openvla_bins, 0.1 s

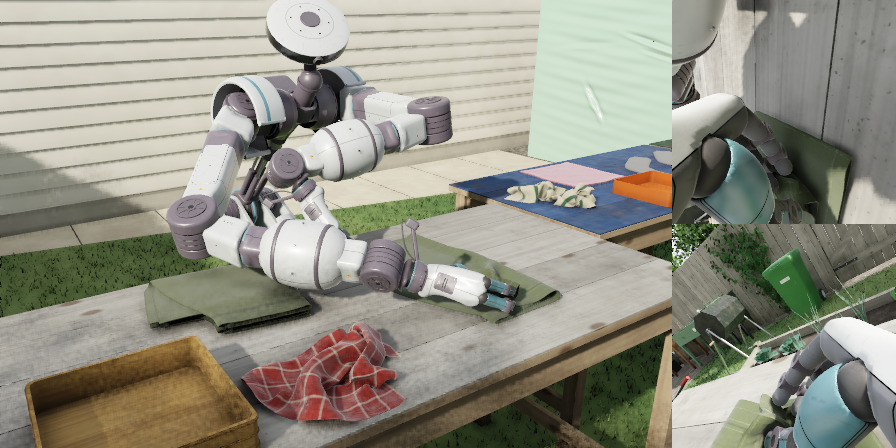R 338 138 1238, 79 21 58, 53 24 -81, 25, tips 21 33 152, 30 79 155, 5 78 154. L 37 55 1484, 66 47 58, -24 -61 76, 25, tips 22 -37 153, 29 -88 154, 6 -77 155. Base. Camera 1383, -2 -94 -33

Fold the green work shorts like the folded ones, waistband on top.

128 128 128 128 128 128 109 128 130 129 128 131 128 128 132 128 127 128 128 126 128 127 108 128 128 128 128 128 128 128 124 128 128 128 128
